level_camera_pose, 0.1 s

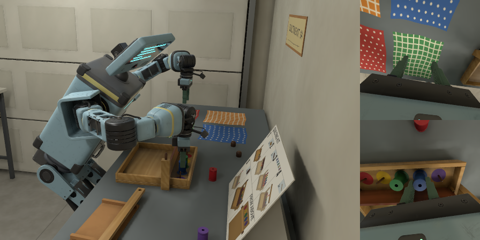R 28 602 1245, 0 100 0, 4 0 -100, 29. L 46 480 1773, -1 100 0, -21 0 -98, 59. Base. Camera 662, 1 32 95, 100 -3 0
R507650561500600500504500400029 L511620693499600500479500402059 B500500500

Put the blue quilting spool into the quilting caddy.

R507651561500600500504500400020
